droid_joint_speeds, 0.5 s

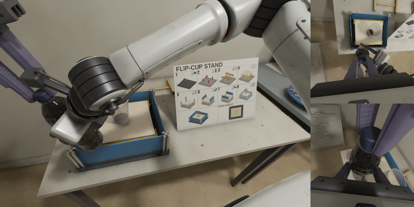R joints 114 16 -106 116 -111 54 -121, 453 84 1034, 48 41 -77, 76 -63 14, 68. L joints 113 31 -78 91 -66 102 -117, 439 95 1178, 3 -18 -98, -6 -98 18, 30. Torso joints 374. Base. Head -23 43. Camera 147 -32 1349, 68 -28 -68, -39 -92 0

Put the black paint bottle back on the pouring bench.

[0.00, 0.00, 0.00, 0.00, 0.00, 0.00, 0.00, 0.52, 0.01, 0.00, 0.01, -0.01, 0.01, 0.02, -0.01, 0.61, 0.000, 0.000, 0.000, 0.000, 0.00, 0.00]
